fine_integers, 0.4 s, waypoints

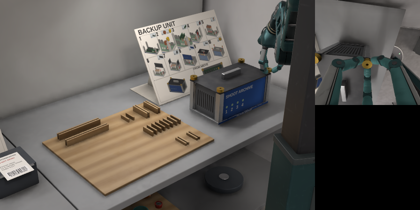R 541 -142 143, -1 1 -100, -100 -7 1, 21, tips 0 -20 151, 16 9 150, -16 9 151. Base. Camera -926 557 816, 87 -17 -46, -19 -98 -1
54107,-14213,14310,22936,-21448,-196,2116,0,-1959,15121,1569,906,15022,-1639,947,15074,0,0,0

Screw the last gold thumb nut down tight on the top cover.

54173,-14184,14413,27768,-14608,-76,2298,0,-2097,15097,1635,986,15009,-1664,1003,15047,-1,-2,0
